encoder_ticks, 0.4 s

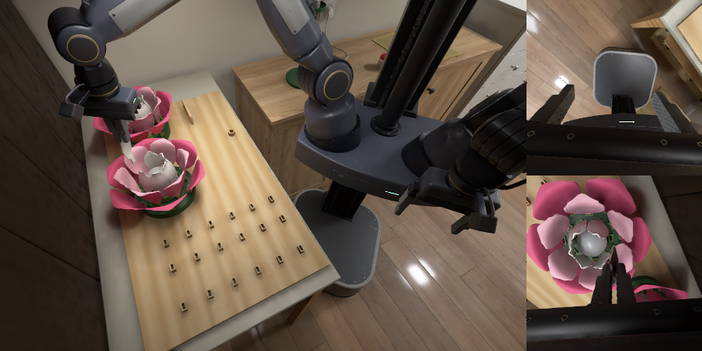R joints 45 20 6 77 -22 67 -55, 391 -578 249, 3 -9 -100, 35 -93 9, 5. L joints -32 14 -2 127 -22 51 45, 302 100 203, 0 0 -100, 0 -100 0, 100. Torso joints 570. Base. Camera 666 -121 684, -55 -22 -80, -39 92 2
2556,2272,2114,2924,1802,2807,1423,5,1689,2210,2023,3497,1799,2626,2563,100,570,0,0,2048

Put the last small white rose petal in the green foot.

2587,2336,2119,2984,1770,2681,1472,6,1688,2210,2023,3497,1799,2626,2563,100,571,0,0,2048
